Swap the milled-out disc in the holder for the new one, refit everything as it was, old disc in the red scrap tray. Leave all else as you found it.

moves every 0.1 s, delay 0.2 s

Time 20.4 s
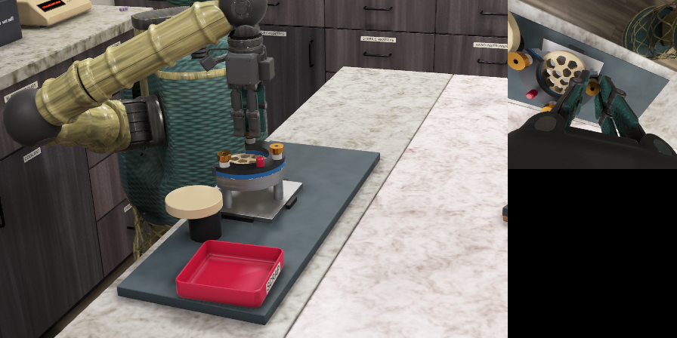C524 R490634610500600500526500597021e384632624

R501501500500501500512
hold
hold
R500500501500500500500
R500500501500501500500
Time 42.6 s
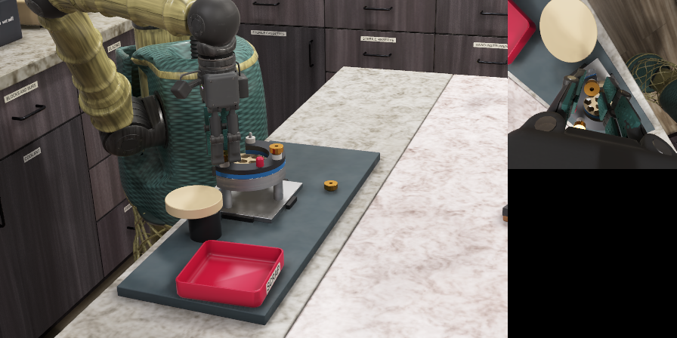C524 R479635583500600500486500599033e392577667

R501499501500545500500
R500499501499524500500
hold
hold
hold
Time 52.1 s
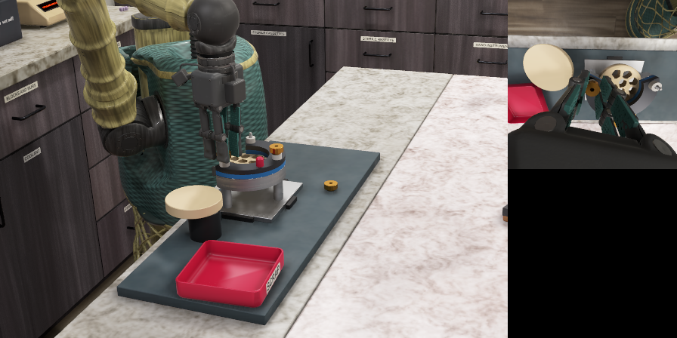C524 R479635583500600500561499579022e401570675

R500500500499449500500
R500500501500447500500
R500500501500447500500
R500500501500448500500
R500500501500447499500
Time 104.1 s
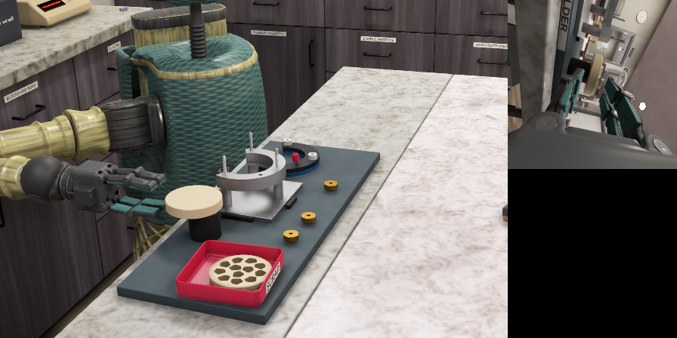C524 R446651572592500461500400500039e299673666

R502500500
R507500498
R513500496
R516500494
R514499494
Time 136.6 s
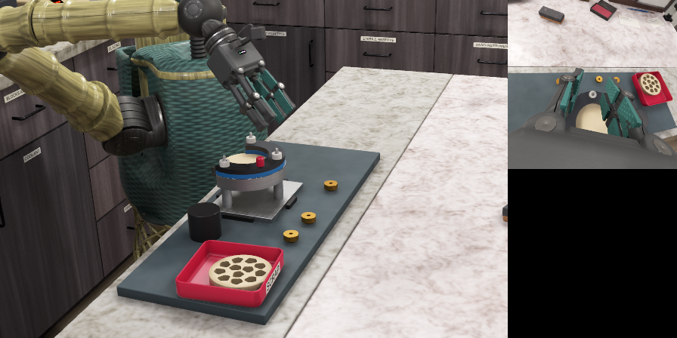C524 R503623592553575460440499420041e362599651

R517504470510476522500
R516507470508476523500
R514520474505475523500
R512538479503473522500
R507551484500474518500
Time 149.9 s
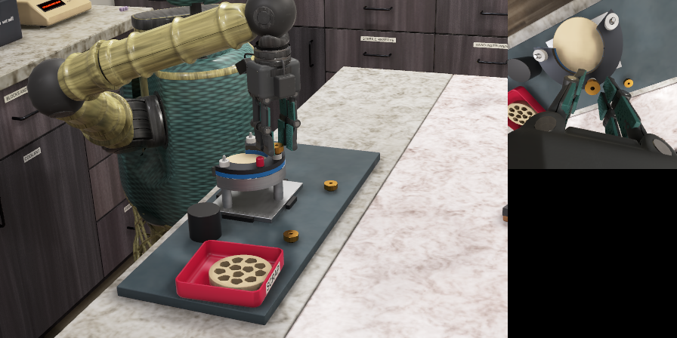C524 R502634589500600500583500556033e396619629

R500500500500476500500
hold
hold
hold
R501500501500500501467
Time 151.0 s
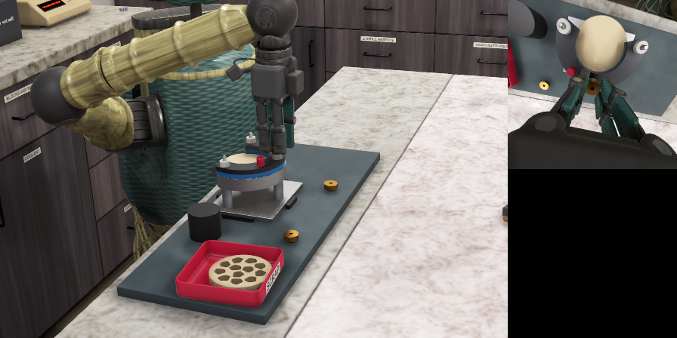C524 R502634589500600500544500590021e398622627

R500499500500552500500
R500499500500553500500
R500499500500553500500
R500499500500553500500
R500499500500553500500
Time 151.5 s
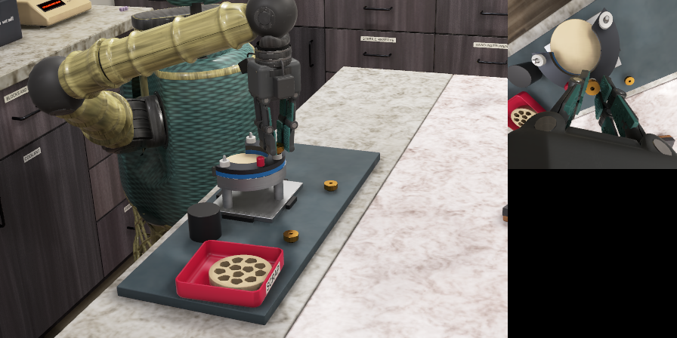C524 R502634589500600500595500531021e397617630

R500499500500553501500
R500499500500553501500
R500499500500553501500
R500499500500553501500
R500499500500552501500
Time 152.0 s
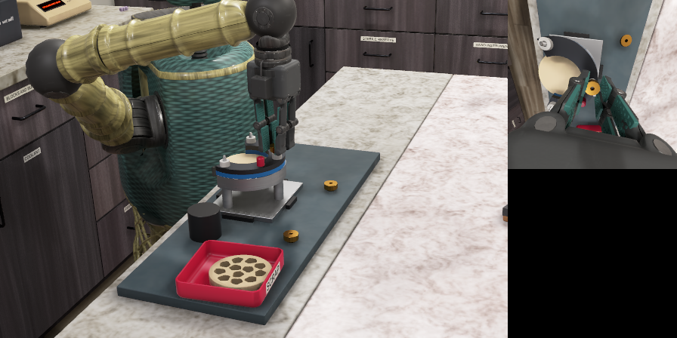C524 R502634589500600500577500437021e396610635

R500499500500553501500
R500499500500553501500
R500499500500553501500
R500499500500553501500
R500499500501552501500
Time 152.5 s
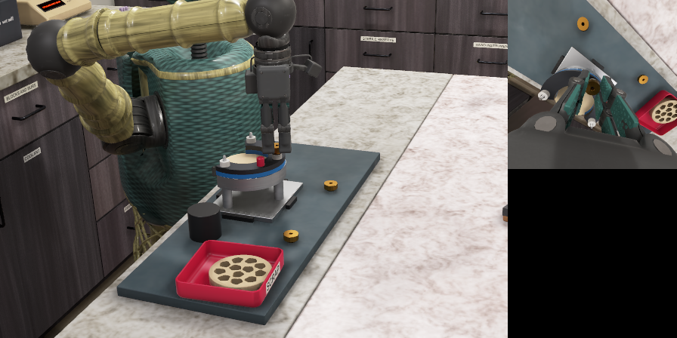C524 R502634589501600500478500402021e396600642

R500499500501553501500
R500499500501553501500
R500499500500553501500
R500499500500553500500
R500499500500553500500
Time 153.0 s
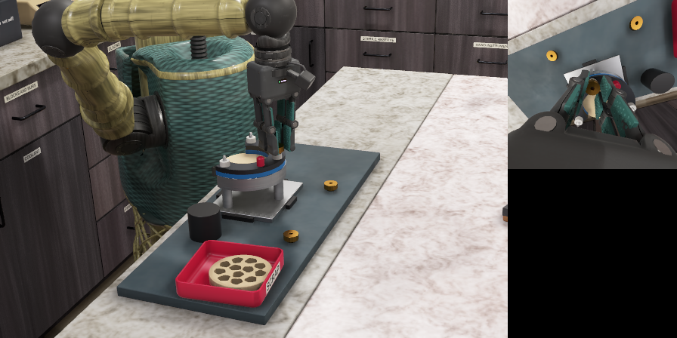C524 R502635589500600500406500465021e399591650

R500499500500553500500
R500499500500553500500
R500499500500552500500
R500499500500553500500
R500499500500553500500
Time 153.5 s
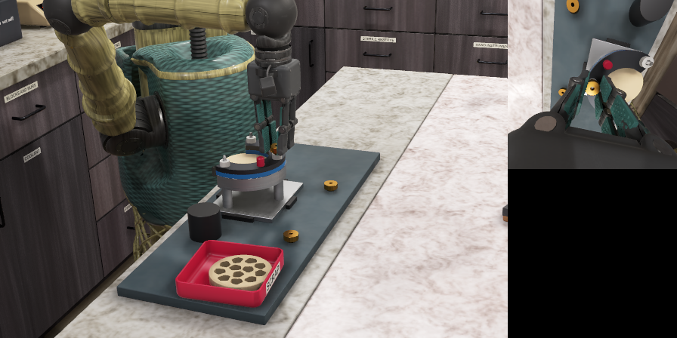C524 R502635589500600500420500561021e405582659

R500499500500553501500
R500499501500553501500
R500499501500553501500
R500499501500552501500
R500499501500544501500
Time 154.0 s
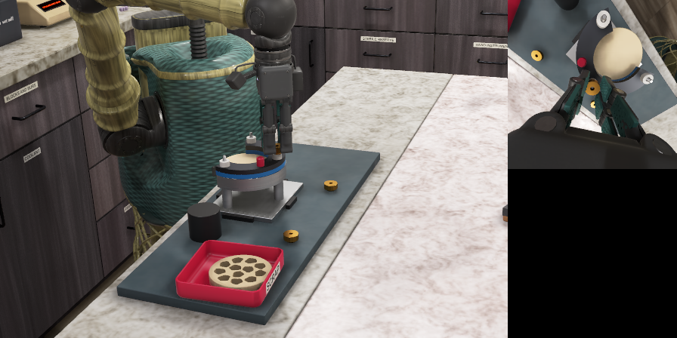C524 R502635589500600500509500600021e413574670

R500498501500524501500
hold
hold
hold
hold
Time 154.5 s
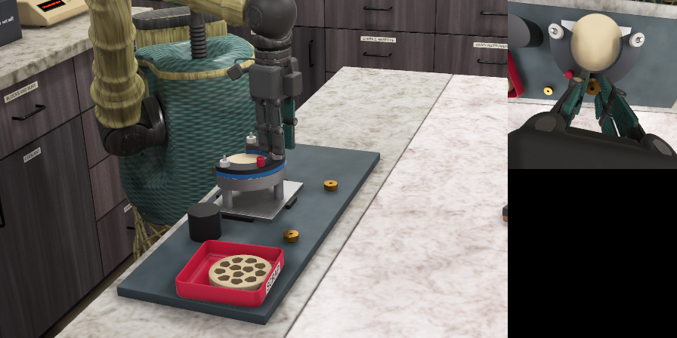C524 R503635589500600500557500582021e418571675

R499498501
R499497501
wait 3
R500497501500500501511
hold
hold
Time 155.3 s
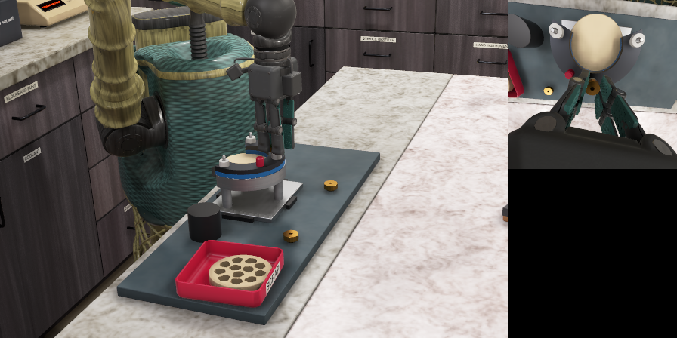C524 R502635589500600500556500583021e418571675

hold
R500501500501492500500
R500501500501471500500
R500501500500454500500e474514475
R500501500500448500500e469519469
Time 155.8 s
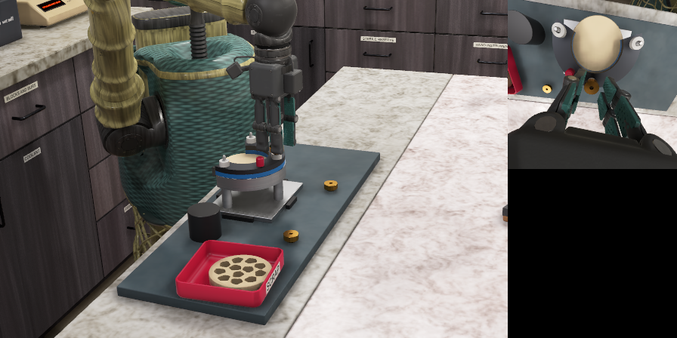C524 R502634590500600500547500588032e418571675

R500500500500448500500
R500500501500448500500
R501499501501447500500
R500500500501447500500
R500501499500447499500
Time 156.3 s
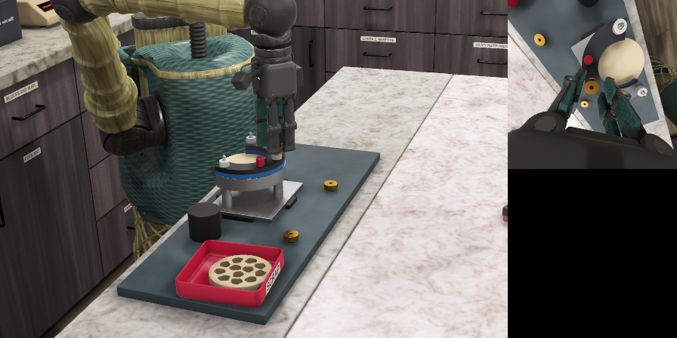C524 R502634590499600500444500583032e404582659

R501500501500447499500
R501500501500448500500
R500500500500447500500
R500500500501448500500e495513488
R500500500501452500500
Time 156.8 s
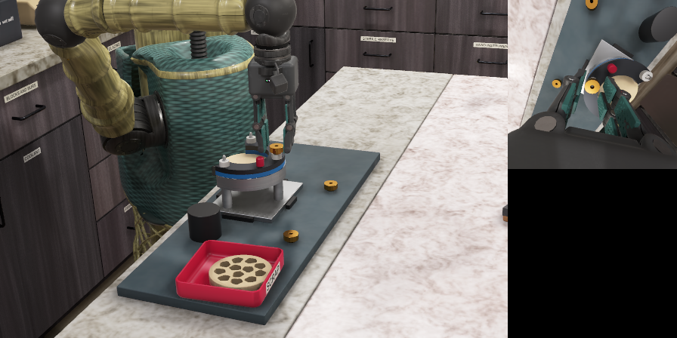C524 R502634590500600499400500508032e399589651

R501500501500455500500
R501501500500453500500
R500500500500449500500
R500500501500448500500
R501500501500447500500
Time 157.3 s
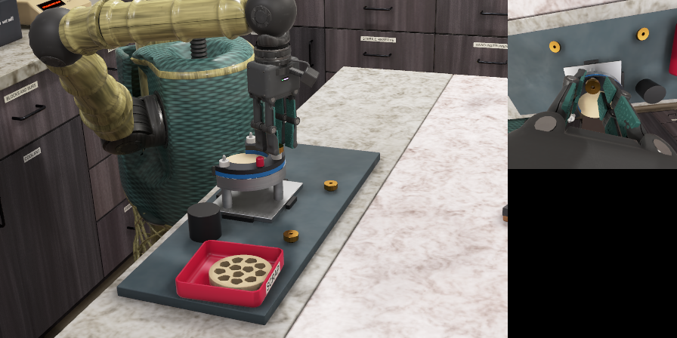C524 R502634589500600500434500425032e397597644

R500500500500447500500
R501500500500447500500
R501500500500447500500
R501500500501447500500
R500500500501448500500
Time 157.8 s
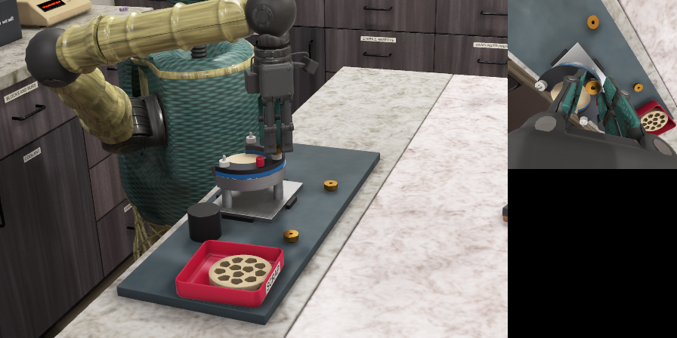C524 R502634590500600500528500404032e395606637

R500500501500447500500
R500500501500447500500
R500500500500447500500
R501500500500447500500
R501500501500447500500
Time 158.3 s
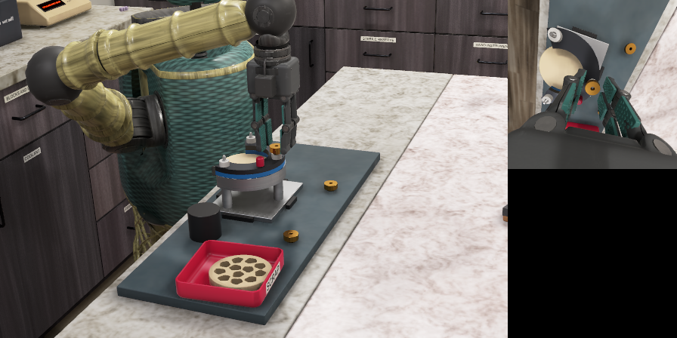C524 R502634590500600500596500471032e396613632

R501500501500447500500
R500500500500447500500
R500500500500447500500
R500500500500450500500
R501500501500467500500
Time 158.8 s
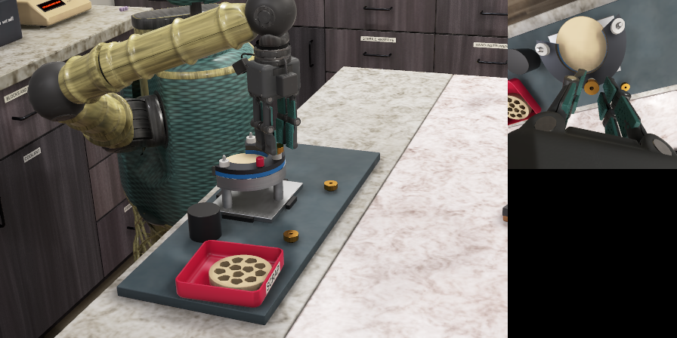C524 R502634589500600500575500566032e397620628

hold
hold
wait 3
R500501500
hold
hold
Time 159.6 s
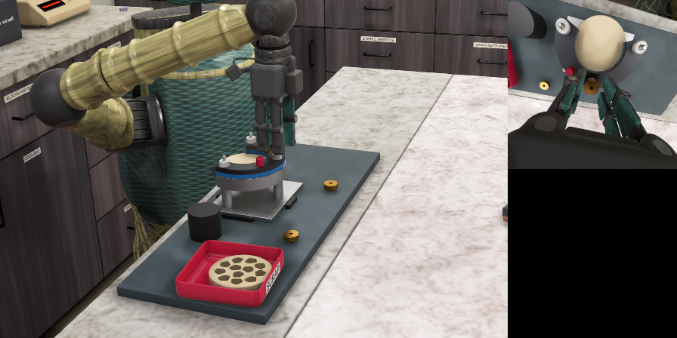C524 R502634590500600500545500589032e397623627

R501500500
hold
R501500500500499500486
hold
hold
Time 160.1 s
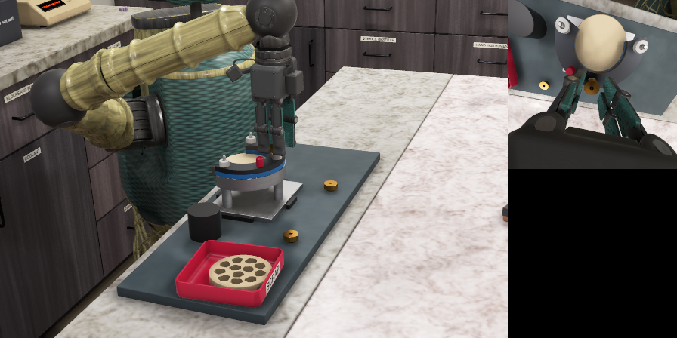C524 R502634589500600500544500590032e398623627

hold
R500500501500503500500
R500500501500520501493
R500500501500540501504
R500500501500550500500
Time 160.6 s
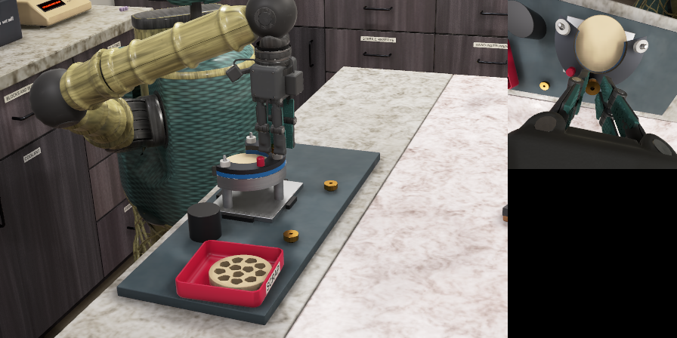C524 R502634589500600500549500587023e397623627

R500500501500552500500
R500500501500553501500
R500500501500553501500
R500500501500552501500
R500500501500552501500
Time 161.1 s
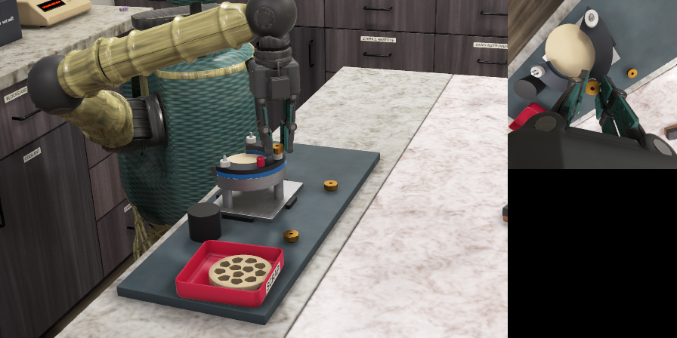C524 R502635589500600500599500512023e396617630

R500499501500553501500
R500499501500553501500
R500499501500552501500e501489508
R500499501500552501500
R500499501500552501500
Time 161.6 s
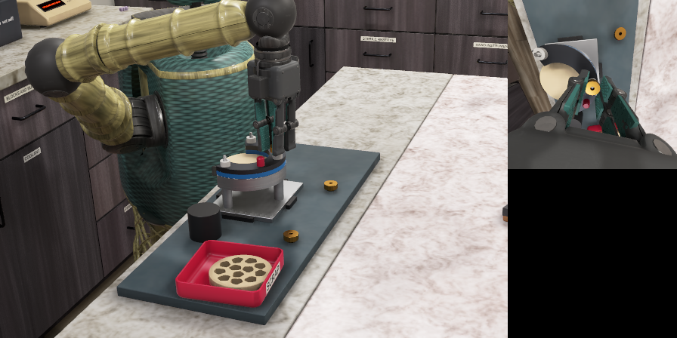C524 R502635589500600500564500423023e395610634

R500499500500552501500
R500499500500552501500
R500499500500553501500
R500499500501553500500
R500499500501552500500
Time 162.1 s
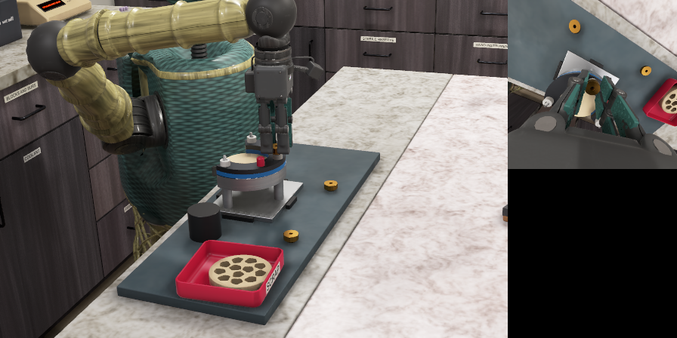C524 R502635589500600499462500408023e396601641

R500499500500552500500
R500499500500552500500
R500499500500552500500
R500499500500553500500
R500499500500553500500
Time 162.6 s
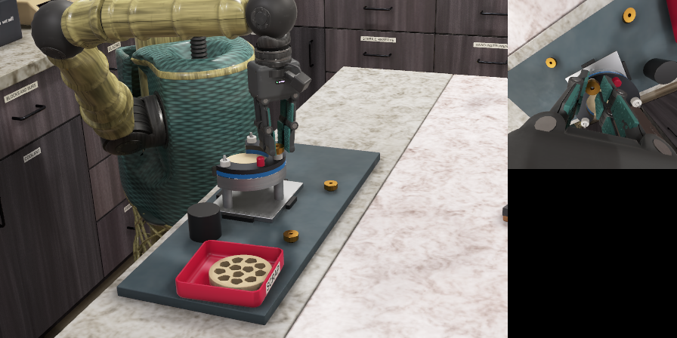C524 R502635589500600500404500471023e398594647

R500499500500553500500
R500499501500552500500
R500499501500553500500
R500499501500553501500
R500499501500553501500
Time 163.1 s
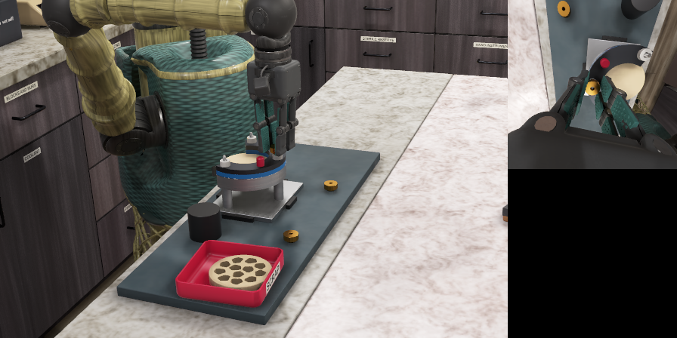C524 R502635589500600500430500571022e403583657

R500499501500553501504
R500499501500553500500
R500499501500554500500
R500499501500552501500
R500499501500535501500
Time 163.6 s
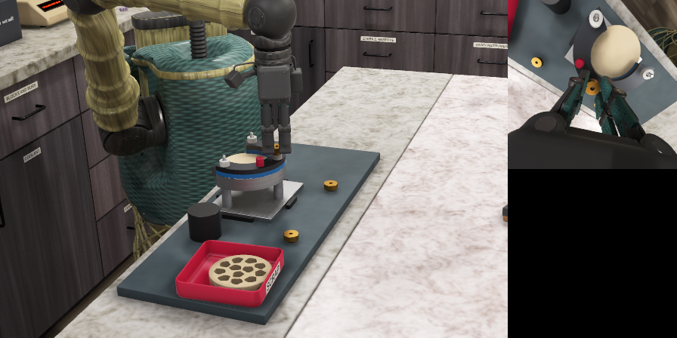C524 R502635589500600500520500598022e411575668

hold
hold
hold
R500499502500502500490
hold
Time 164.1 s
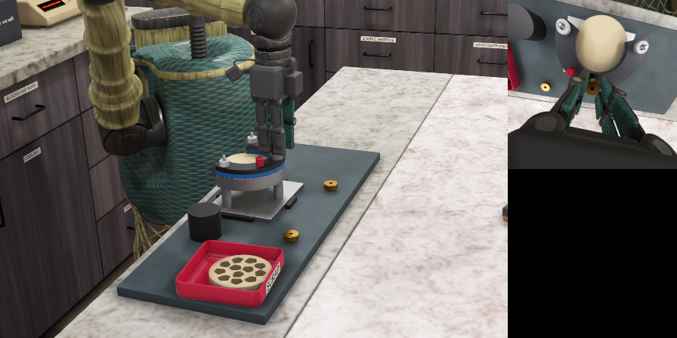C524 R502635589500600500548500588022e415573672

R500499502500504500500
R500499501501510500500e508496506
R500499501501513500500
hold
R500499502500505500500
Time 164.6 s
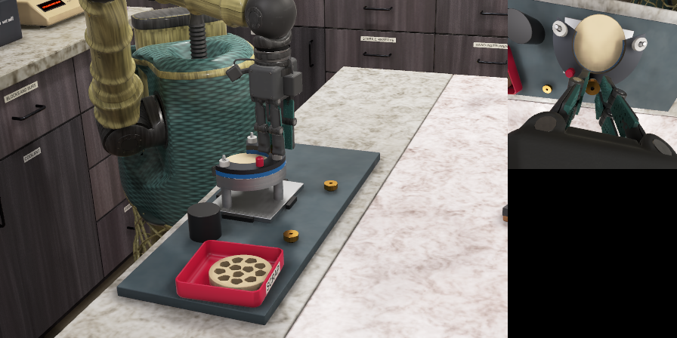C524 R502635589500600500554500584022e416572673

hold
hold
R500499501500503501511
hold
hold
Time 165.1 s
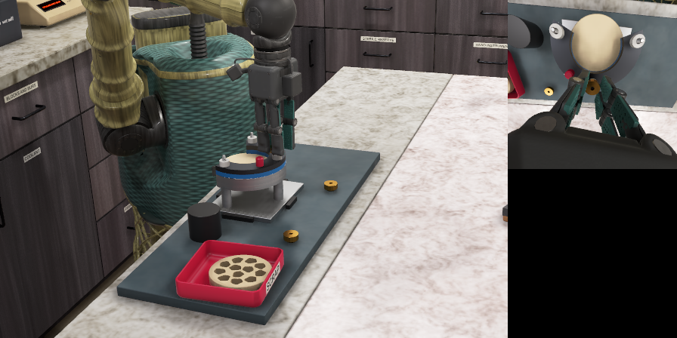C524 R502635589500600500558500582024e417571674

R501500501500501500500
R501496500500498500500
R501487500500494500500
R501482495500483500500
R501485486501466500500
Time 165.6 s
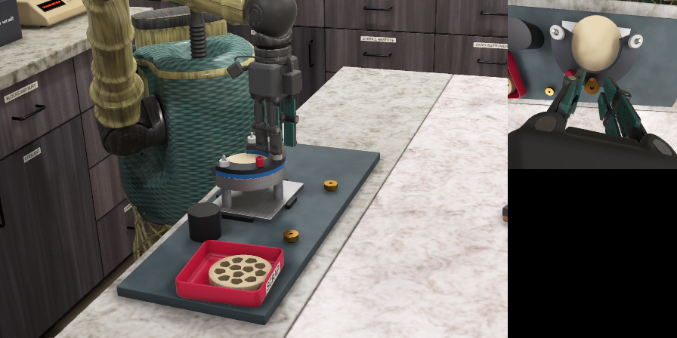C524 R502632589500600500556500583033e417571674

R502491476501454500508
R502497469500451500500e496529462
R503499468500451500500
R503500468500451500500
R503501467500452500500
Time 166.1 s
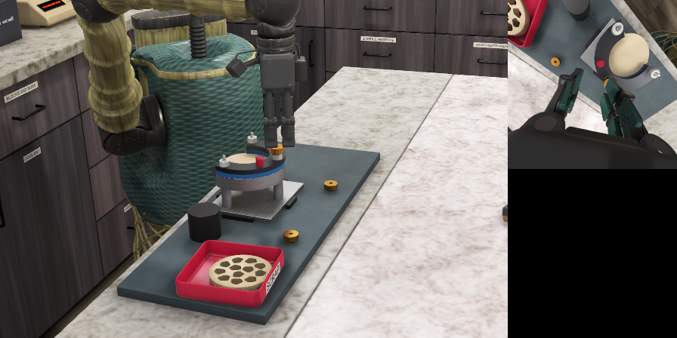C524 R504627577500600500479500598041e417584658

R503502468500453500500
R503503470499453500500
R502507474499452500500
R501512479500451500500
R501518483500450500500
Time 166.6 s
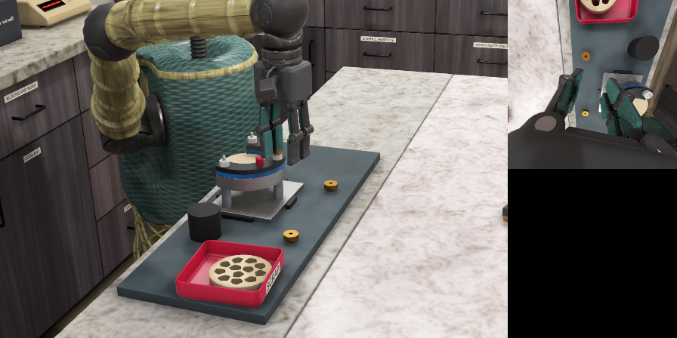C524 R506628562500600500415500553041e423596646

R502524487500448500500
R501528491500447500500
R500530493500446499500
R500531496500447499500e486513489
R500531497500449500500
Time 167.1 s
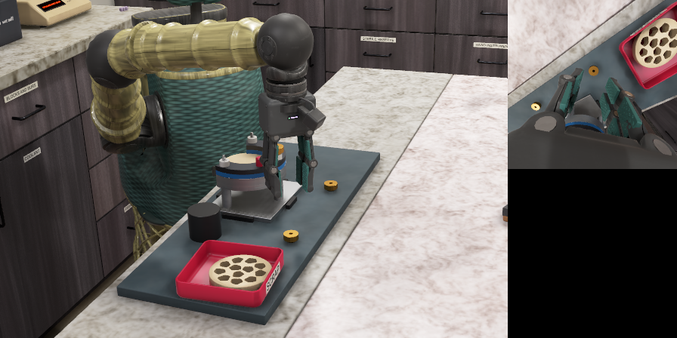C524 R507642554500600500413500450041e423610636

R501527499500456500500
R501520500500469500500
R500512500500482500500
R501504501500492499500
R501501501
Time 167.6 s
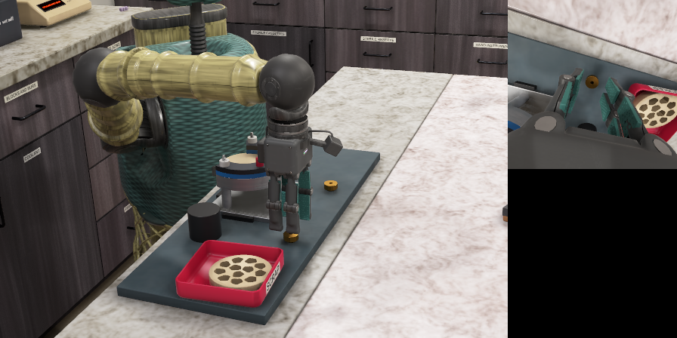C524 R507654553499600500463500407041e419615632

R499501500500500500500
hold
hold
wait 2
R501506501
R501512501
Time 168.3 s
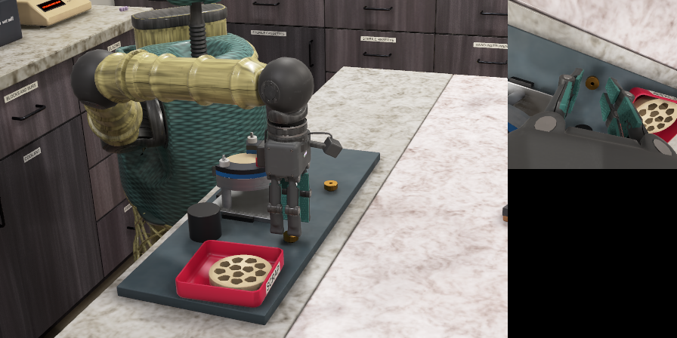C524 R507655553500600500467500406041e418616631

R500513500
R500510500
R500505500
hold
hold
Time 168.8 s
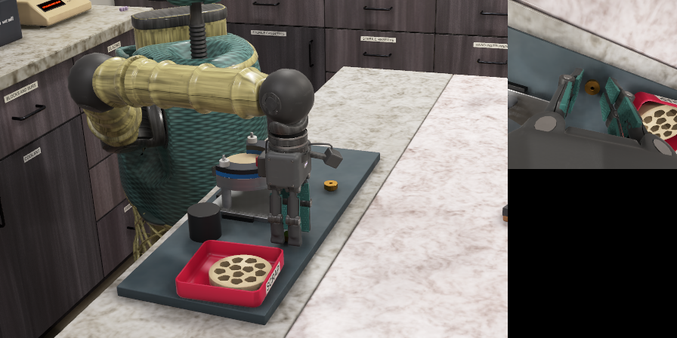C524 R507660553500600500467500406041e416617630

hold
R501500501500500500460
hold
hold
R500499500
hold
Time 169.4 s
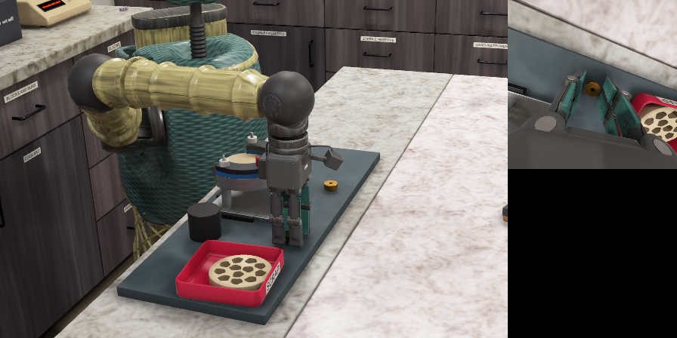C524 R507660553500600500467500406023e416617630

hold
R500493501500496500500
R500482501500489500500
R500471501500478500500
R499462502500464500500
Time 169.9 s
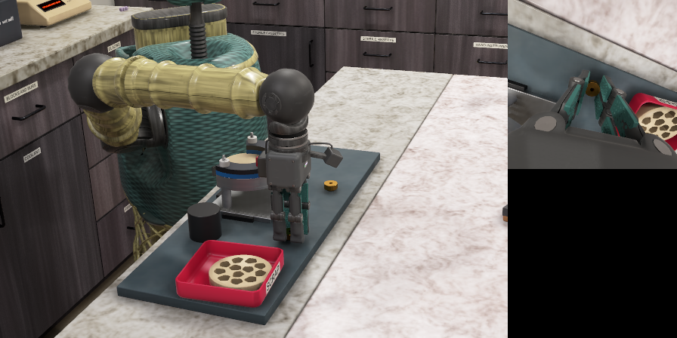C524 R507657553500600500475500403021e417617631

R498458504500454500500
R496460506500451500500
R494462508500450501500
R490465512500448501500
R486469517500446500500
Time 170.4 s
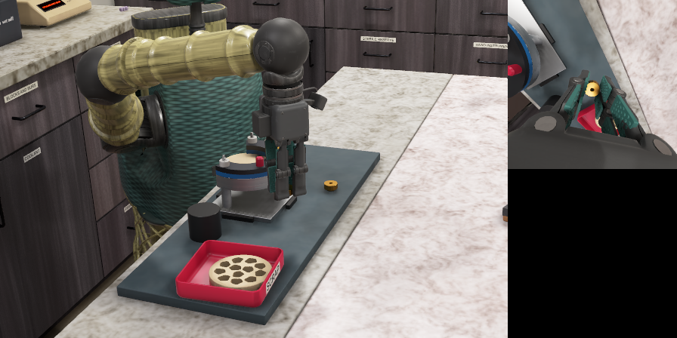C524 R505638555500600500545500411021e420614632

R479478525500445500500
R473488533501444500500
R468495538501443500500e442498504
R465498541501442500500
R467504540502444500500
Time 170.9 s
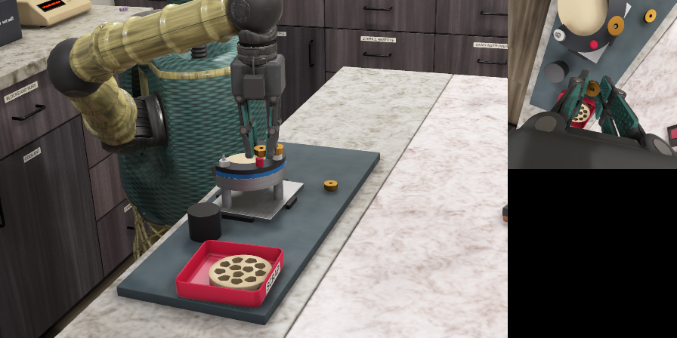C524 R494626567500600499600500493021e406610634

R472509534502447500500
R482513522502458501500
R491513512501471501500
R498509505501484500500
R500504502501494500500
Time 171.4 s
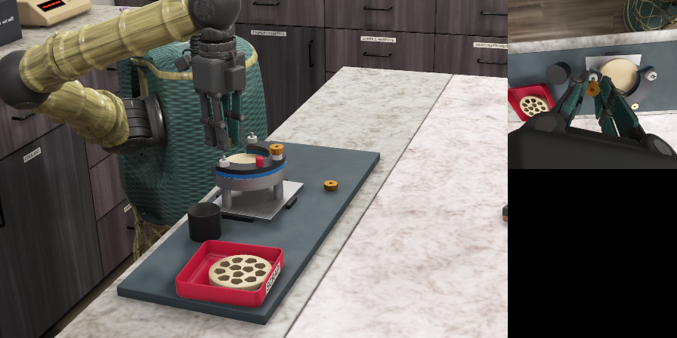C524 R479630584500600499562501578021e378616633

hold
hold
hold
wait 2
R501502500
R501504499
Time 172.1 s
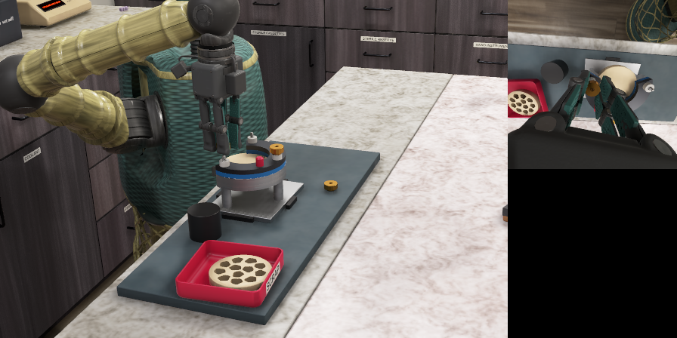C524 R478631584500600500558500582021e378617633

R500506499
R500506500
R500506500
R500504500
R500502500
